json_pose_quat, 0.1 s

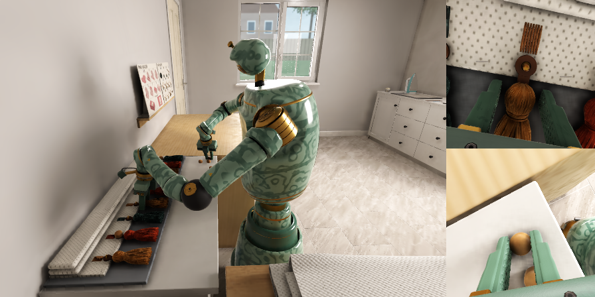R 309 -343 795, -10 -33 -94, -96 27 1, 23. L 565 123 808, 16 -1 -99, -5 -100 0, 43. Base. Camera 272 896 1350, -4 -93 -37, -100 4 -1
{"right": {"position": [0.309, -0.343, 0.795], "rotation": [0.142, 0.597, -0.783, 0.105], "gripper": 0.023}, "left": {"position": [0.565, 0.123, 0.808], "rotation": [0.001, 0.996, -0.025, 0.082], "gripper": 0.043}, "base": [0.000, 0.000, 0.000]}

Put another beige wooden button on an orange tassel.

{"right": {"position": [0.310, -0.343, 0.797], "gripper": 0.000}, "left": {"position": [0.565, 0.123, 0.809], "rotation": [0.001, 0.996, -0.025, 0.084]}}
